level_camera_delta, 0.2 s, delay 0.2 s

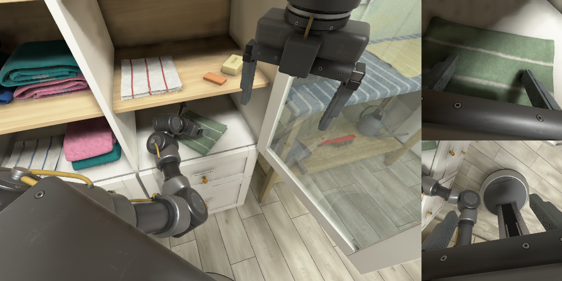R 111 201 241, 0 100 0, 88 0 -48, 110. L -59 625 621, 43 67 61, 82 0 -57, 100. Camera 643, 0 76 66, 100 0 0

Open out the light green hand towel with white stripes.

R500500500 L513502490500476500499
